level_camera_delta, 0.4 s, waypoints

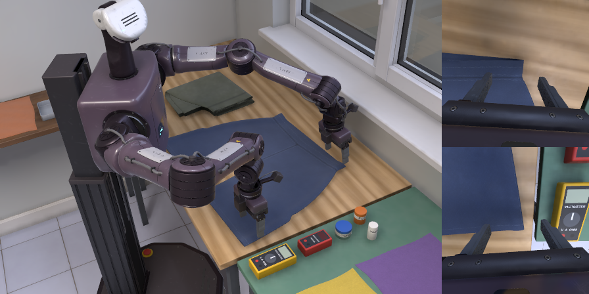R 9 1065 1010, 0 100 0, 48 0 -88, 86. L 311 1064 1310, 15 99 9, 48 0 -88, 79. Base. Camera 1136, -5 61 79, 100 8 0

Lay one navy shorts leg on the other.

R498540499500500499467 L501539499500500499473 B500500500
